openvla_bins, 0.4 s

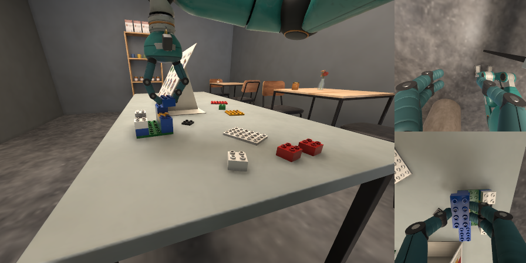R -81 -90 398, 0 94 34, -93 12 -33, 25, tips 0 -21 145, 12 21 146, -12 21 146. L -457 -31 -48, 0 94 35, 91 -15 39, 60, tips 0 39 145, 12 -38 147, -12 -38 147. Base. Camera 150, 0 -94 -35

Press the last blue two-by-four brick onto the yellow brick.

121 130 131 129 127 128 21 128 128 128 128 128 128 128 128 128 128 128 128 128 128 128 122 128 128 128 128 128 128 128 128 128 128 128 128
